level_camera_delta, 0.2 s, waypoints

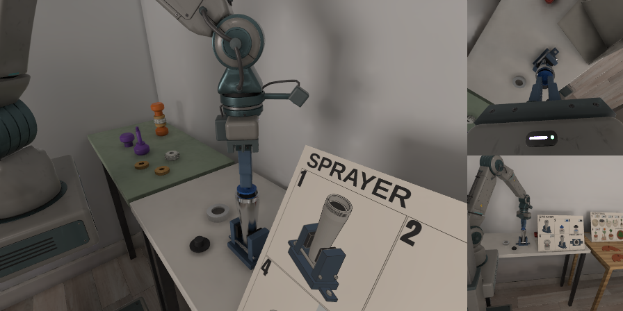R 7 239 423, 0 100 0, -8 0 -100, 11. Base. Camera 411, -3 42 91, 100 6 0

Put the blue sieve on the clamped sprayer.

R500506500500500500496
